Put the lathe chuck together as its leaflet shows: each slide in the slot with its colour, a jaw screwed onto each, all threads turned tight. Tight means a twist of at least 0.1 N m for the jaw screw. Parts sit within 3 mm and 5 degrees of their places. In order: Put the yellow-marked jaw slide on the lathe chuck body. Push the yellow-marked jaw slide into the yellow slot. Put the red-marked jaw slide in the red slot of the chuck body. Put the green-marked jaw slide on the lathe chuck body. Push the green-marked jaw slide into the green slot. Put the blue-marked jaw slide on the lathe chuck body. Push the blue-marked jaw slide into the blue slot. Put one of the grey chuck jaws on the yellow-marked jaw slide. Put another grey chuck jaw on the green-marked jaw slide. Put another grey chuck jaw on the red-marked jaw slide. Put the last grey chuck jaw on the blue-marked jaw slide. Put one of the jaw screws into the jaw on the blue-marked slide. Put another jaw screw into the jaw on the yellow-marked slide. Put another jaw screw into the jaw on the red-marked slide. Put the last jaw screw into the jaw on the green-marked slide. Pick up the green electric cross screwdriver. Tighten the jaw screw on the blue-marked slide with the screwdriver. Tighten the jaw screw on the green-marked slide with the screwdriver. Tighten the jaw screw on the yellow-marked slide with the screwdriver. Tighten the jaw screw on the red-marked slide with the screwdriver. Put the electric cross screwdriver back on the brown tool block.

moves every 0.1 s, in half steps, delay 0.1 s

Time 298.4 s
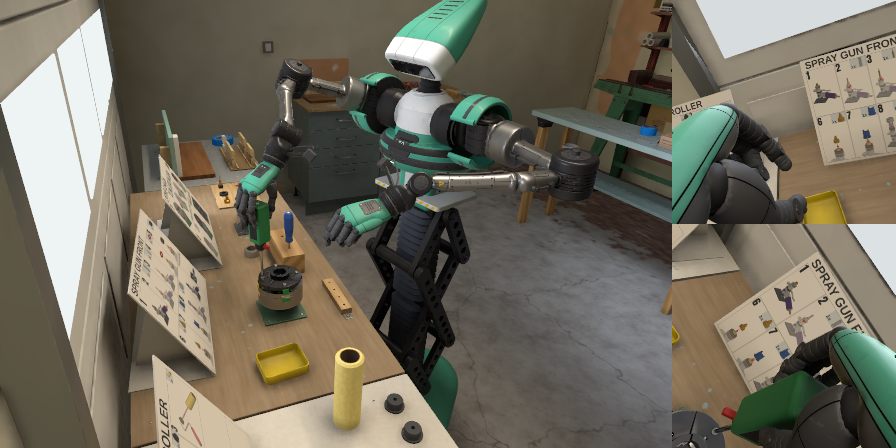C527 R460635516498600502434500424036t515521624i521571626m504573625r486572621l472567609e472567618 L506629480456588515579531553013t515473624i515433626m507457574r490459566l478461560e631590487

hold
hold
hold
Rt504538486
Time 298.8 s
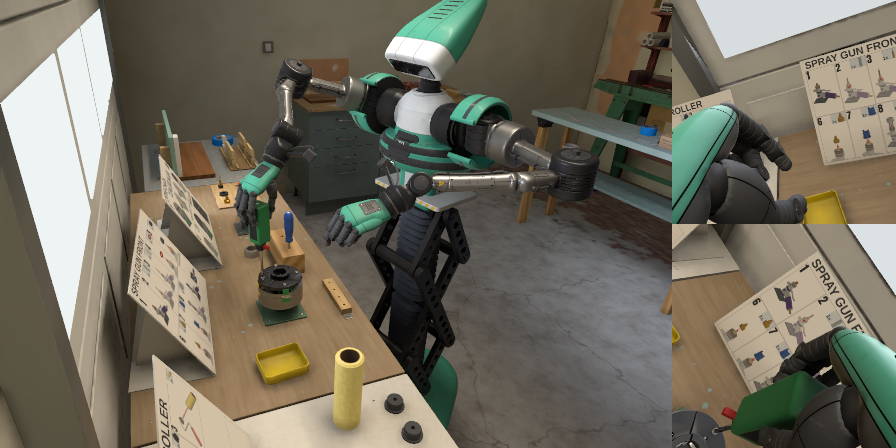C527 R460635516498600502434500424036t515521624i521571626m504573625r486572621l472567609e472567618 L506629480456588515579531553013t515473624i515433626m507457574r490459566l478461560e631590487

R499512502500502500500
hold
hold
hold
